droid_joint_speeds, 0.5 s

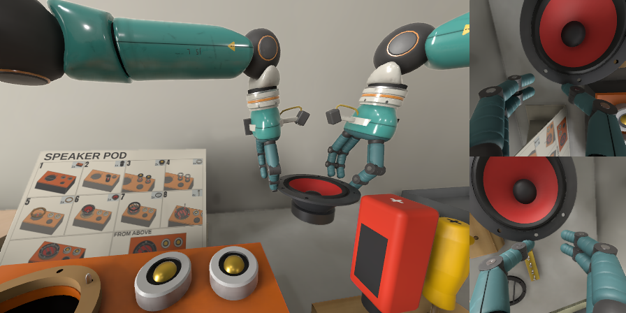R joints 84 61 -61 91 -90 81 -138, 549 -197 198, 18 18 -97, 98 9 20, 40, tips 0 -29 146, 12 28 146, -12 28 146. L joints 95 29 -66 77 -99 84 -110, 541 -39 196, 20 -15 -97, -98 -6 -19, 41, tips 0 30 146, 12 -28 147, -12 -28 147. Torso joints 479. Base. Camera 201 8 292, 98 10 -15, 10 -100 0

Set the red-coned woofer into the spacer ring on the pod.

[0.14, -0.16, 0.03, 0.16, 0.07, 0.11, -0.01, 0.71, 0.000, 0.000, 0.000, 0.000, 0.000, 0.000, 0.000, 0.000, 0.000, -0.09, 0.45, 0.13, 0.79, 0.02, 0.21, 0.69, 0.69, 0.000, -0.002, -0.001, 0.000, 0.000, 0.000, 0.000, 0.000, 0.000, 0.000, 0.000, 0.000, 0.000]
